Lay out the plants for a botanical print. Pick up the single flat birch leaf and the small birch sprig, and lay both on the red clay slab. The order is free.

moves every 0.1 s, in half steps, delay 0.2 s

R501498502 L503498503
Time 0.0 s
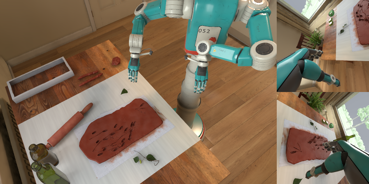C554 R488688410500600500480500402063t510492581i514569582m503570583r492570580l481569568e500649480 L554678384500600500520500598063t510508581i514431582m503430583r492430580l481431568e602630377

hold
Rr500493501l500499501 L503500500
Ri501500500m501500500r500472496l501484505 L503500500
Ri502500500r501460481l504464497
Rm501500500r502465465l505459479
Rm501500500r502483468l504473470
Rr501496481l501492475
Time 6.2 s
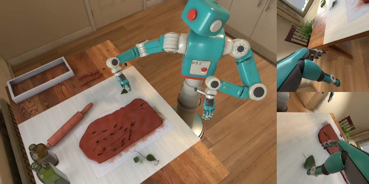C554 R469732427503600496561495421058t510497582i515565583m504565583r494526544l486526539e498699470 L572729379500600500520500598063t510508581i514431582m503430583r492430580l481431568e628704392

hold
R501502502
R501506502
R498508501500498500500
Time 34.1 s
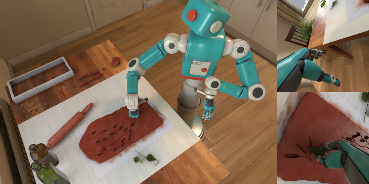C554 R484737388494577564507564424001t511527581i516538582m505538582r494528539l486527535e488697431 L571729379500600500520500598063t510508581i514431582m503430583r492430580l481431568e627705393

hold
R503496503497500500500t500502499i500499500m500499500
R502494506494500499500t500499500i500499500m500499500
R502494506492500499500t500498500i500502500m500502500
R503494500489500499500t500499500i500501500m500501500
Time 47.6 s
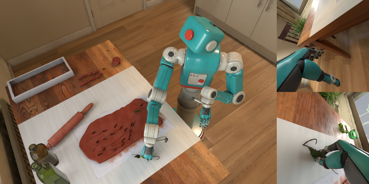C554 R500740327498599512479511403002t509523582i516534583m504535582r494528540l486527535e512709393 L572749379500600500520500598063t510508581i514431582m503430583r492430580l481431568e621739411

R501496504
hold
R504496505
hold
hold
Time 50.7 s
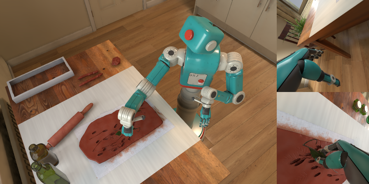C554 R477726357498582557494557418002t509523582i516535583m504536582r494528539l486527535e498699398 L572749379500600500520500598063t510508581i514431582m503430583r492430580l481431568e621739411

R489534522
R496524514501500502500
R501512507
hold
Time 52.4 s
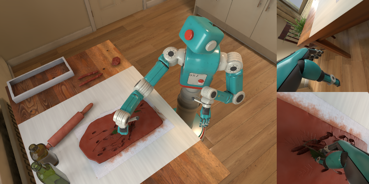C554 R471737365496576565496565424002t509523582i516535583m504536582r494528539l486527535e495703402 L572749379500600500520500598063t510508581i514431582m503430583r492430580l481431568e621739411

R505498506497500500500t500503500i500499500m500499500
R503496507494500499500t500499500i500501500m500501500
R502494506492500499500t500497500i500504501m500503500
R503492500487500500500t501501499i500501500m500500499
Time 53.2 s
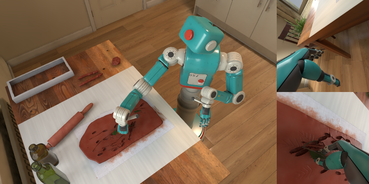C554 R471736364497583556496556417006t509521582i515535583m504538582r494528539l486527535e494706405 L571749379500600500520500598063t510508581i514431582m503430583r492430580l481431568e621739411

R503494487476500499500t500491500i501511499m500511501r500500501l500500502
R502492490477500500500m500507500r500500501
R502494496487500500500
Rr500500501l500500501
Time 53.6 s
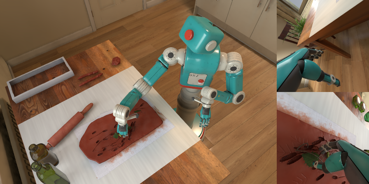C554 R471736360497591541496541409028t510511582i515551583m504549583r494528541l486527537e493709407 L572749379500600500520500598063t510508581i514431582m503430583r492430580l481431568e621739411

Rr500499502l500499501
hold
R503496503497500500500t500497500i500503500m500503500
R503480500494502499500
R507462497492502499500t500495500i500506500m500506500
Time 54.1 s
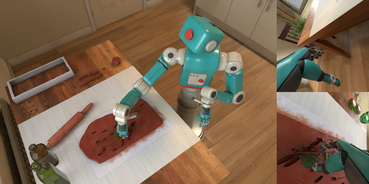C554 R471735359498592538496538408036t510508582i516553583m504553583r494527543l486526539e493709408 L572749379500600500520500598063t510508581i514431582m503430583r492430580l481431568e621739411

R515446490484502500500
R525436483479504499500t500494500i500506500m500506500
R538436474473506499500
R550442470470506498500t500493500i500506500m500507500
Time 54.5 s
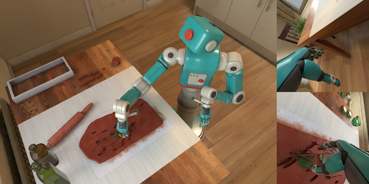C554 R474725356499596527494527404048t510502583i516560583m504560583r494527543l486526539e492708407 L571749379500600500520500598063t510508581i514431582m503430583r492430580l481431568e621739411

R558454466473504499500
R560464466477502500500
R556474470484502500500
R548482476
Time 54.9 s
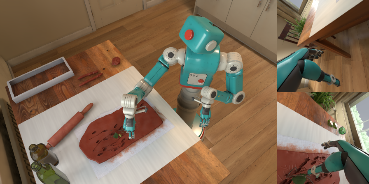C554 R483716349500600510491510401060t510496582i516566583m504566583r494527543l486526539e495709405 L572749379500600500520500598063t510508581i514431582m503430583r492430580l481431568e621739411

R540488483
R531490488
R518494493
hold
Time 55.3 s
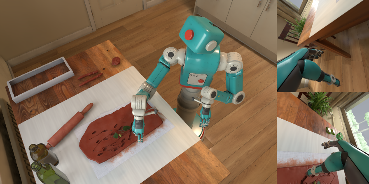C554 R493712344500600505490505401061t510496582i516566583m504567583r494527543l486526539e499709401 L572749379500600500520500598063t510508581i514431582m503430583r492430580l481431568e621739411

hold
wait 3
R500500503
hold
hold
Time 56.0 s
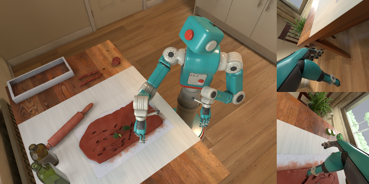C554 R494712343500600505490505401061t510496582i516566583m504567583r494527543l486526539e500708400 L572749379500600500520500598063t510508581i514431582m503430583r492430580l481431568e621739411

R501498502
hold
L501498502
R503488503e500486500 L501488502e490496513
R503470503e500468503 L501472502e481484528
R503454503e501454502 L501458504e477472532
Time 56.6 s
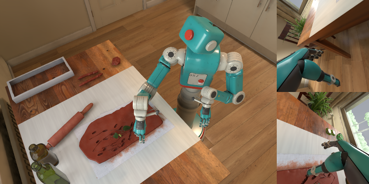C554 R494712343500600505490505401061t510496582i516566583m504567583r494527543l486526539e500708400 L572749379500600500520500598063t510508581i514431582m503430583r492430580l481431568e621739411

R503446503e502446499 L503448503e473468527
R503450503e504448499 L501450502e475466523
R503456503e504452502 L501456502e481462521
R503460500e504454502 L501460502e482462522
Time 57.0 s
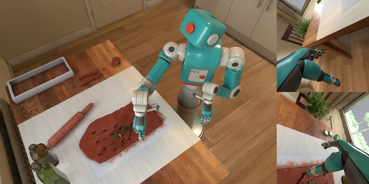C554 R494702343500600505490505401061t510496582i516566583m504567583r494527543l486526539e500699400 L572739379500600500520500598063t510508581i514431582m503430583r492430580l481431568e616734417

R503468500e505460503 L501468502e484462528
Re503476503 L501484502e484474528
Le488492517
hold
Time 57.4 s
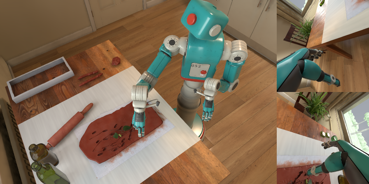C554 R494694343500600505490505401061t510496582i516566583m504567583r494527543l486526539e500690401 L571732379500600500520500598063t510508581i514431582m503430583r492430580l481431568e612725423

hold
R503496503
R502498506t500502500i500497500m500497500
R499514524t500504500i500496500m500496500
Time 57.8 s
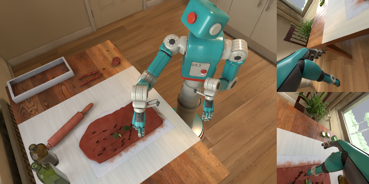C554 R494695343500600505490505401061t510496582i516566583m504567583r494527543l486526539e500689401 L571732379500600500520499598063t510508581i514431582m503430583r492430580l481431568e611724425

R494536546m500496500
R489550568503496500500t500504500i500497500m500496500
R486554584506492501500t500504500i500497500m500495500
R485550592510486500500i500497500
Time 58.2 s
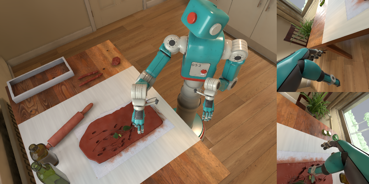C554 R492700349500600505490505401053t510499582i516562583m504563583r494527543l486526539e499694406 L572732379500600500520500598063t510508581i514431582m503430583r492430580l481431568e611724425

R485548595514482499500t500505500i500499500m500498500e472524582
R486546594518478500500t500501500e462504593
R486544594520476502500t500503500i500499500m500498500e468496591
R487542588517478502500t500499500i500499500m500499500
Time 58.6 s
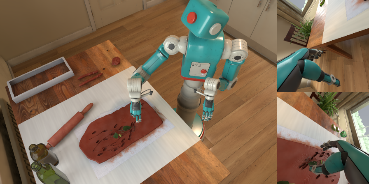C554 R489711369499599513502513401045t510504582i516559583m504559583r494527543l486526539e493703423 L571732379500600500520500598063t510508581i514431582m503430583r492430580l481431568e611724425

R489540581516482500500t500503500m500498500
R490538570513486500500t500499500m500501500
R491534556510488502500
R496526539507492502500
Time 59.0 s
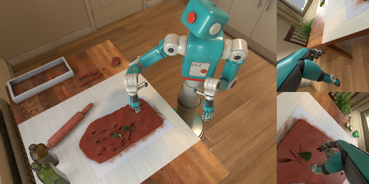C554 R485721388496597525517525405043t510505582i516559583m504557583r494527543l486526539e489703441 L571732379500600500520500598063t510508581i514431582m503430583r492430580l481431568e611724425

R497520525504496502500
R499512514
hold
hold
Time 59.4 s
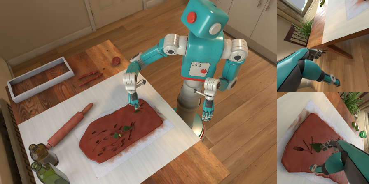C554 R484726395493596528521529407045t510504582i516559583m504558583r494527543l486526539e491704449 L571732379500600500520500598063t510508581i514431582m503430583r492430580l481431568e611724425

hold
hold
hold
R504498499
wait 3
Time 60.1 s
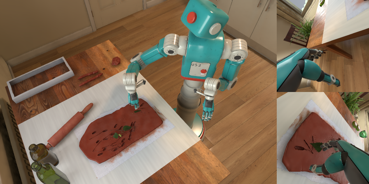C554 R484726395493596529521529407045t510504582i516559583m504558583r494527543l486526539e491705450 L571732379500600500520500598063t510508581i514431582m503430583r492430580l481431568e611724425

R503506500
R503514497
R503516495
R503516495
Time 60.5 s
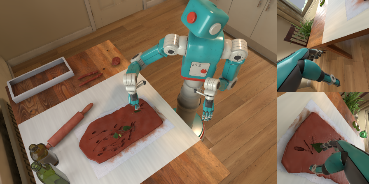C554 R484728395493596529521529407045t510504582i516559583m504558583r494527543l486526539e491705450 L571732379500600500520500598063t510508581i514431582m503430583r492430580l481431568e611724425

R503514495
R503510497
R503508497
R504508499
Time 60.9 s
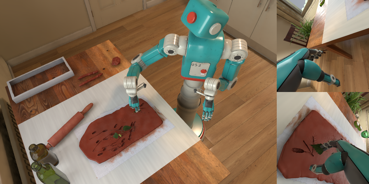C554 R484731393493596529521529407045t510504582i516559583m504558583r494527543l486526539e492706449 L571732379500600500520500598063t510508581i514431582m503430583r492430580l481431568e611724425

R504508499
R502506499
R502504499
R503504500
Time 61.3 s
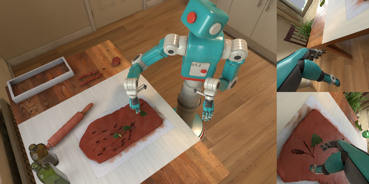C554 R485733393493596529521529407045t510504582i516559583m504558583r494527543l486526539e492706449 L571732379500600500520500598063t510508581i514431582m503430583r492430580l481431568e611724425

hold
hold
hold
R500478503
R497456505497502500500t500497500i500502500m500503500
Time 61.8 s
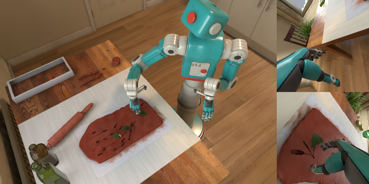C554 R485734392493596529521529407045t510504582i516559583m504558583r494527543l486526539e493707448 L571732379500600500520500598063t510508581i514431582m503430583r492430580l481431568e611724425

R486438509493508498500
R476428515487516497500t500495500i500505500m500505500
R462428520485520497500t500496500
R452436524485520497500t500494500i500505500m500505500
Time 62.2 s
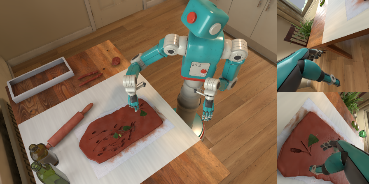C554 R483726393495596526519527406048t510502582i516560583m504561583r494527543l486526539e491704449 L571732379500600500520500598063t510508581i514431582m503430583r492430580l481431568e611724425

R451448522487518500500
R455460518488514502500
R463472515493510501500
R473480511496506501500
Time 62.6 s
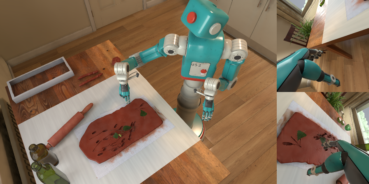C554 R473712397499599516505516401060t510496582i516566583m504566583r494527543l486526539e489701450 L571732379500600500520500598063t510508581i514431582m503430583r492430580l481431568e611724425

R487488506497504500500
hold
hold
hold
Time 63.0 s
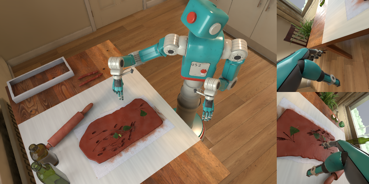C554 R467708399500599512500512401061t510495582i516566583m504566583r494527543l486526539e487699450 L571732379500600500520500598063t510508581i514431582m503430583r492430580l481431568e611724425

hold
hold
hold
hold
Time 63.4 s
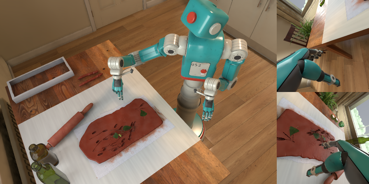C554 R467708399500599512500512401061t510495582i516566583m504566583r494527543l486526539e487699450 L571732379500600500520500598063t510508581i514431582m503430583r492430580l481431568e611724425

hold
hold
hold
hold
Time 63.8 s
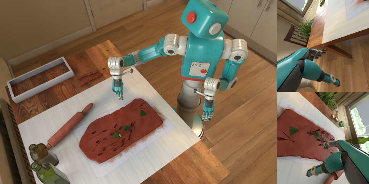C554 R467708399500599512500512401061t510495582i516566583m504566583r494527543l486526539e487699450 L571732379500600500520500598063t510508581i514431582m503430583r492430580l481431568e611724425

done
